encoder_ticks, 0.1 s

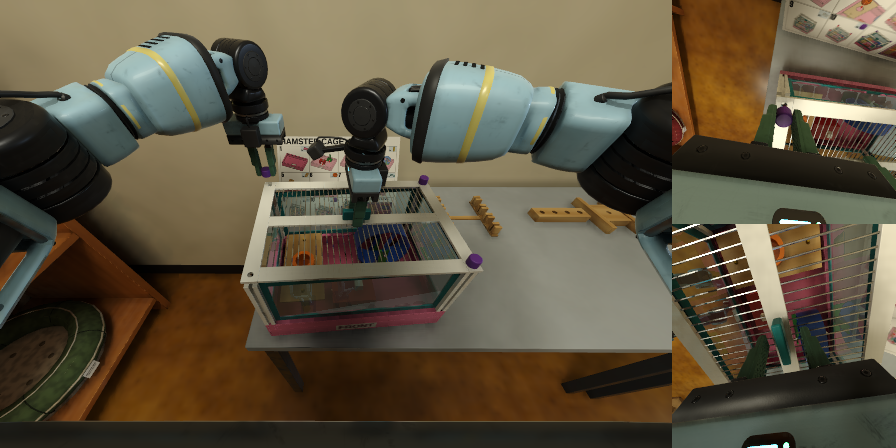R joints 128 16 -100 82 106 -84 -31, 533 -42 1031, 0 4 -100, 100 8 0, 44. L joints 124 15 -94 49 98 -97 34, 646 167 1066, 0 0 -100, 0 -100 0, 22. Torso joints 439. Base. Head 0 45. Camera 177 0 1353, 71 0 -71, 0 -100 0
3499,2228,906,2976,3256,1093,1698,44,3457,2224,983,2607,3168,949,2431,22,439,0,0,2048,2048,2561

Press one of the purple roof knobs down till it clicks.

3499,2228,906,2977,3255,1094,1699,44,3457,2224,983,2607,3168,949,2431,0,439,0,0,2048,2047,2561
